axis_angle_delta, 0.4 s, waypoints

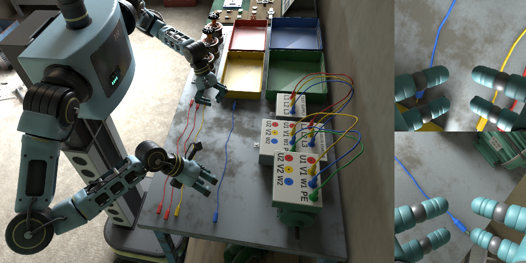R 415 -190 133, 62 21 -75, 65 -67 35, 20, tips 19 -18 109, 19 18 109, -19 18 109, -19 -18 109. L 355 199 72, 33 -27 -91, -90 -37 -22, 20, tips 19 18 109, 19 -18 109, -19 -18 109, -19 18 109. Base. Camera 539 -645 894, -20 63 -75, 97 20 -9

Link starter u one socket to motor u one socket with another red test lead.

right position: -7.4 -1.8 -4.7; rotation: -0.42 0.56 0.71 28.9; gripper: 2.0; thumb: 0.0 0.0 0.0; index: 0.0 0.0 0.0; middle: 0.0 0.0 0.0; ring: 0.0 0.0 0.0
left position: -6.5 2.4 -2.3; rotation: 0.58 0.50 -0.64 17.3; gripper: 2.0; thumb: 0.0 0.0 0.0; index: 0.0 0.0 0.0; middle: 0.0 0.0 0.0; ring: 0.0 0.1 0.0
base: 0.0 0.0 0.0
